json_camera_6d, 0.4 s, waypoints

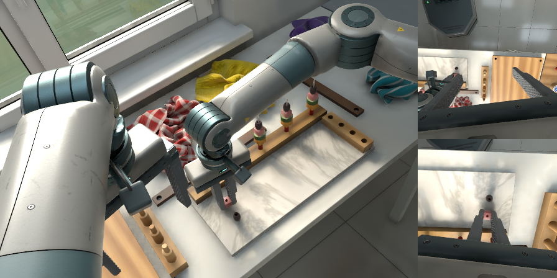R 41 143 855, 16 64 75, -87 45 -20, 18. L -88 133 539, 15 64 76, -69 61 -38, 128. Camera 780, -15 -64 -76
{"right": {"position": [0.041, 0.143, 0.855], "rotation": [0.465, 0.626, -0.626, -0.871, 0.448, -0.199], "gripper": 0.018}, "left": {"position": [-0.088, 0.133, 0.539], "rotation": [0.705, 0.466, -0.535, -0.693, 0.615, -0.377], "gripper": 0.128}}

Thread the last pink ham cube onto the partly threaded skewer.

{"right": {"position": [0.033, 0.063, 0.806], "rotation": [0.467, 0.626, -0.625, -0.871, 0.445, -0.206], "gripper": 0.016}, "left": {"position": [-0.087, 0.133, 0.538], "rotation": [0.705, 0.466, -0.534, -0.692, 0.615, -0.377], "gripper": 0.128}}
